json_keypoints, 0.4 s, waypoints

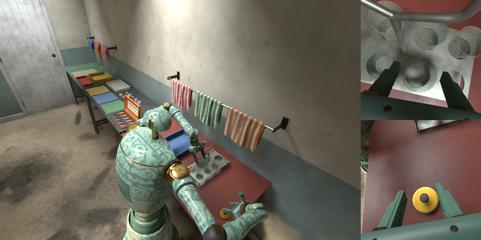R 304 -439 89, 0 71 -71, 100 0 0, 50. L 434 -71 97, 1 -49 -87, -100 -4 0, 69. Base. Camera -307 -724 1084, 53 64 -55, 78 -63 2
{"right": {"points": [304.4, -524.3, 173.8, 269.1, -439.5, 89.1, 338.9, -439.4, 88.8]}, "left": {"points": [432.5, -12.4, 202.2, 389.9, -72.5, 97.5, 478.7, -69.2, 97.2]}, "base": [0.0, 0.0, 0.000]}

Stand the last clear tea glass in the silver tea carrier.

{"right": {"points": [304.3, -524.0, 174.0, 268.9, -439.3, 89.2, 338.8, -439.2, 88.9]}, "left": {"points": [432.2, 30.1, 238.1, 387.6, -33.0, 133.5, 487.4, -23.4, 133.2]}, "base": [0.2, 0.0, 0.000]}
